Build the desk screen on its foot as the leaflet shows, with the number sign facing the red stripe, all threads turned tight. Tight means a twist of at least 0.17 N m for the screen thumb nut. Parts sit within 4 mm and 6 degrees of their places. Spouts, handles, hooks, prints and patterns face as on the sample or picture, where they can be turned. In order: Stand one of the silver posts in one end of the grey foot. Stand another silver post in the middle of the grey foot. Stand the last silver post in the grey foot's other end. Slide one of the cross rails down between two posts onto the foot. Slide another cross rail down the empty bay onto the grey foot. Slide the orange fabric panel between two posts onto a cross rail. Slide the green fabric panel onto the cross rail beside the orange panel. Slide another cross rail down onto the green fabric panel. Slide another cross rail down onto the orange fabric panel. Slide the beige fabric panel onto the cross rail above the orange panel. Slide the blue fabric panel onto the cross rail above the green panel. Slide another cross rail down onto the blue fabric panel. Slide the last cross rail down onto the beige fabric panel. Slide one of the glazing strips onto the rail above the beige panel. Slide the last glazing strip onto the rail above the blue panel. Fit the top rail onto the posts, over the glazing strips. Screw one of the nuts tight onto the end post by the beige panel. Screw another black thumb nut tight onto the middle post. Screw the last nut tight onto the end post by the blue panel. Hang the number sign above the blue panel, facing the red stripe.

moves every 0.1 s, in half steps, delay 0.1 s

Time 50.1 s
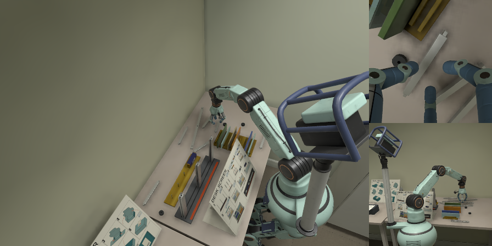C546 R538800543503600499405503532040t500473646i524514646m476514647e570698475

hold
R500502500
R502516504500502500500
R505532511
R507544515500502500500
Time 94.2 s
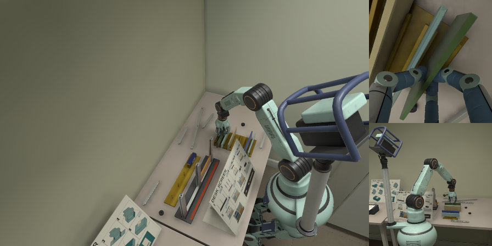C546 R543800513500600501410499544004t500487646i506506644m494506644e573678457

R500462500
R499434502
R498414499
R496400495
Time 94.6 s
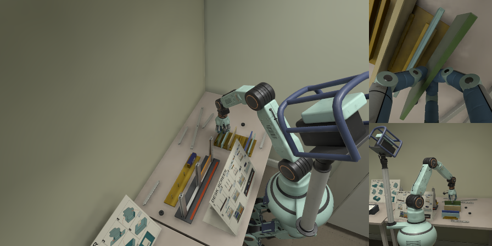C546 R543790513499600501410499544004t500487646i506506644m494506644e577672452

R493396493498500499500
R484398484
R475402473
R464412457
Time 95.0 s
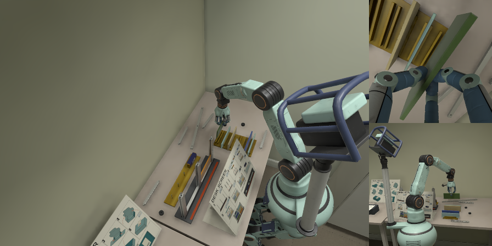C546 R541768510500600501410499544004t500487646i506506644m494506644e581665443

R454424448498502499500
R445436439
R441448431498500499500
R437462426
